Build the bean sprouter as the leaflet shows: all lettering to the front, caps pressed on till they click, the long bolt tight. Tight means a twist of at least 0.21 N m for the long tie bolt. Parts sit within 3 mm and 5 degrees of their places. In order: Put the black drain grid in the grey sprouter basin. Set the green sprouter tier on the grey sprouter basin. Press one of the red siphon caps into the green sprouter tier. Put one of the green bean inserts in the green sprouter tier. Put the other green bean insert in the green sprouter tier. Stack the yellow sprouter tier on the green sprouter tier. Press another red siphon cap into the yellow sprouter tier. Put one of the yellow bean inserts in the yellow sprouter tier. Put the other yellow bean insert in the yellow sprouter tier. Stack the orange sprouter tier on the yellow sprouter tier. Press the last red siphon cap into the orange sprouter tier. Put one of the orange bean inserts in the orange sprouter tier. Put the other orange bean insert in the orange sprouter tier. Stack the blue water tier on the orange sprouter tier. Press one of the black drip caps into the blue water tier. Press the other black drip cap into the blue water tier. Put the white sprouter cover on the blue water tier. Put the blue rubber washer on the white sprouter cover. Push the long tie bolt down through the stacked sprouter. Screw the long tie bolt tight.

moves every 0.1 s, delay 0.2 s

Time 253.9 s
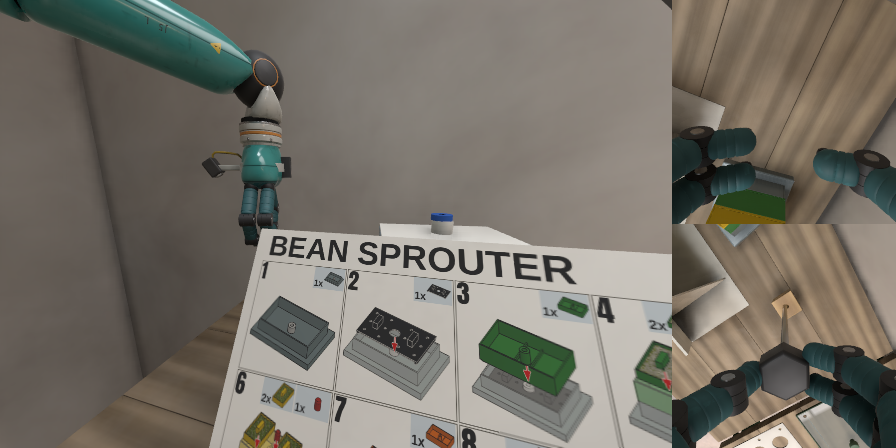C512 R600481304500600501570499572023t500480645i512520646m488520646e624431233 L475526336500600500490500599033t500526629i512476631m488476631e419454287

R460461516
R457466517500498500500
R455470518500498500500e461481524
R453474519500498500500e458483523
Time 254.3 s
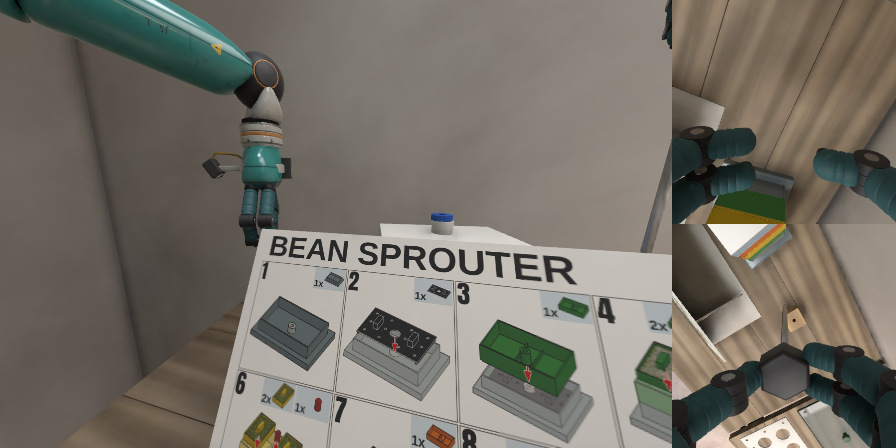C512 R585462310501600501568499573023t500480645i512520646m488520646e612422242 L475526336500600500490500599033t500526629i512476631m488476631e419454287

R451475519501498500500e456487524
R451479519e455492524
R450482519500498500500e450495523
R451485519500498500500
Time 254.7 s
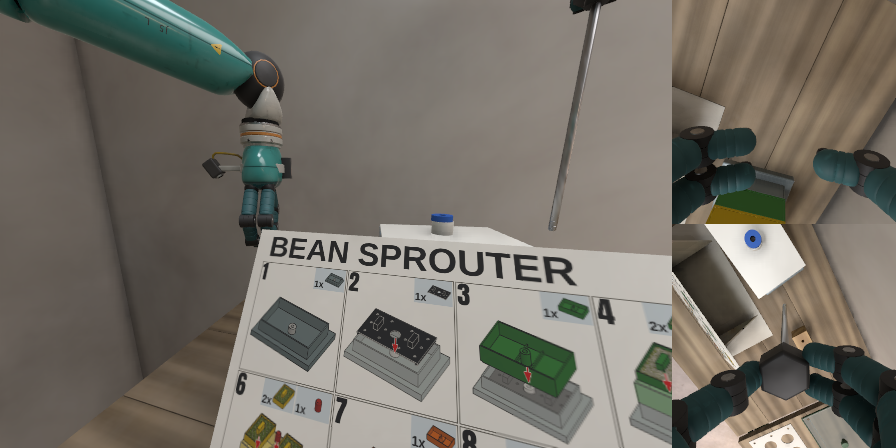C512 R565450318501600501566499575023t500480645i512520646m488520646e595416253 L475526336500600500490500599033t500526629i512476631m488476631e419454287

R453490519501498500500
R463497514
R476503509
R489504505500500500500
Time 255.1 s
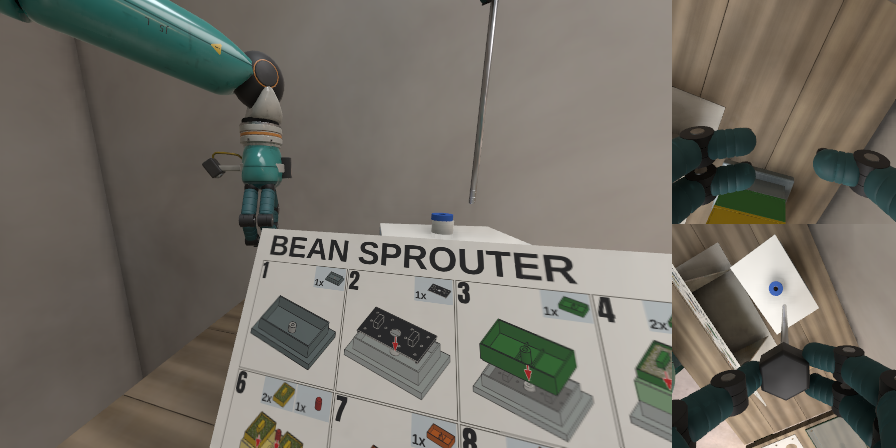C512 R544444326501600501564499577023t500480645i512520646m488520646e573415263 L475526336500600500490500599033t500526629i512476631m488476631e419454287

hold
hold
hold
hold
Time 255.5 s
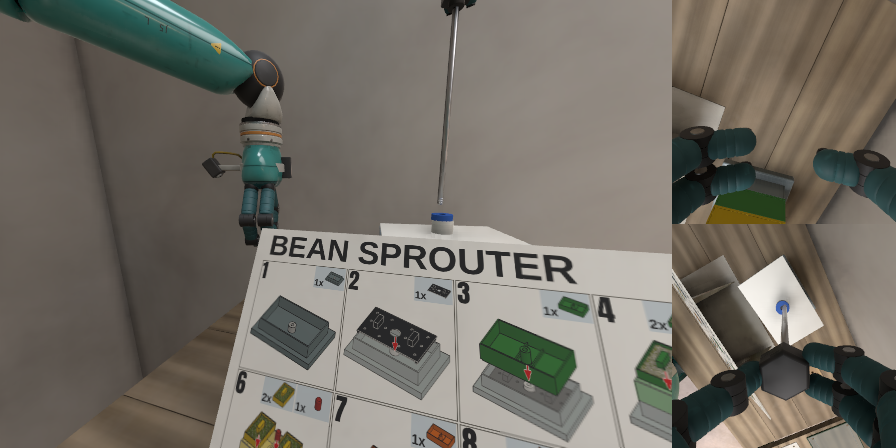C512 R537445329501600501563498577023t500480645i512520646m488520646e566417266 L475526336500600500490500599033t500526629i512476631m488476631e419454287

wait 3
R500499499
R501500498
R501502497
R501503497
